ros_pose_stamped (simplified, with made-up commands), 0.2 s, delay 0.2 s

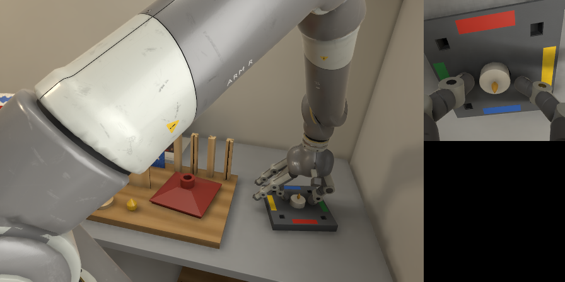R 700 -2 51, 11 7 -99, -52 85 0, 52, tips 0 -38 176, 30 115 165, 0 37 178, -30 113 166. Camera 61 -220 537, 67 58 -46, 67 -74 5
pose: {position: {x: 0.6996, y: -0.0019, z: 0.0509}, orientation: {x: -0.269, y: 0.961, z: 0.018, w: 0.063}}
gripper: {position: 0.0516}
thumb: {thumb_x: 0.0000, thumb_y: -0.0382, thumb_z: 0.1760}
index: {index_x: 0.0303, index_y: 0.1145, index_z: 0.1655}
middle: {middle_x: 0.0000, middle_y: 0.0367, middle_z: 0.1784}
ring: {ring_x: -0.0303, ring_y: 0.1134, ring_z: 0.1660}

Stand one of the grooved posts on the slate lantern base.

pose: {position: {x: 0.6984, y: 0.0008, z: 0.1054}, orientation: {x: -0.265, y: 0.962, z: 0.022, w: 0.065}}
gripper: {position: 0.0368}
thumb: {thumb_x: 0.0000, thumb_y: -0.0303, thumb_z: 0.1760}
index: {index_x: 0.0303, index_y: 0.1251, index_z: 0.1572}
middle: {middle_x: 0.0000, middle_y: 0.0267, middle_z: 0.1784}
ring: {ring_x: -0.0303, ring_y: 0.1242, ring_z: 0.1564}
